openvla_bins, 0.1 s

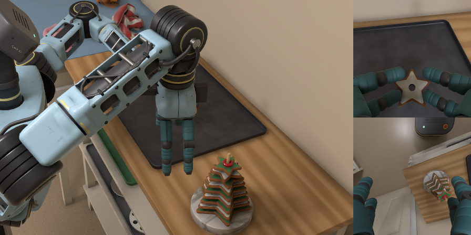R -6 45 830, -4 79 61, -12 -61 78, 112, tips 19 -66 131, 19 66 131, -19 66 131, -19 -66 131. L 60 -40 1432, 68 41 60, 31 59 -75, 20, tips 19 20 107, 19 -16 106, -19 -22 108, -19 22 109. Base. Camera 912, 4 -79 -61

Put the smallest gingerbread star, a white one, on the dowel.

128 128 128 128 128 128 255 128 128 128 128 128 128 128 128 128 128 128 128 131 132 109 128 133 132 44 128 128 128 128 128 128 128 128 128 128 128 128 128 128 128
